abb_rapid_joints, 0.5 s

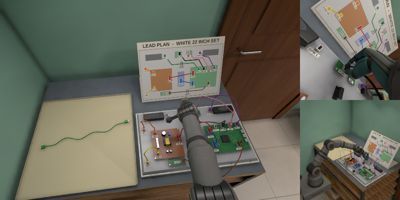R joints -8 40 -15 80 -18 20 19, 656 -72 897, 7 -24 -97, 98 -14 10, 3, tips 7 30 103, 13 53 105, 5 38 53. Torso joints 486. Base. Camera 229 149 1601, 58 -7 -81, -12 -99 0
MoveAbsJ [-7.6,39.7,-15.2,80.1,-18.0,20.3,18.5], vmax, fine, tool0;
g_MoveTo 2.8;
Set_thumb [7.3,30.0,102.8];
Set_index [13.5,52.8,105.1];
Set_middle [5.3,37.8,52.9];
Set_torso [486.3];
Set_base [0.0,0.0,0.0];

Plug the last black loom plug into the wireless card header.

MoveAbsJ [-7.8,39.4,-15.4,80.4,-18.0,20.2,18.6], vmax, fine, tool0;
g_MoveTo 0.0;
Set_thumb [14.9,50.1,94.0];
Set_index [17.2,30.1,94.1];
Set_middle [5.3,37.9,54.5];
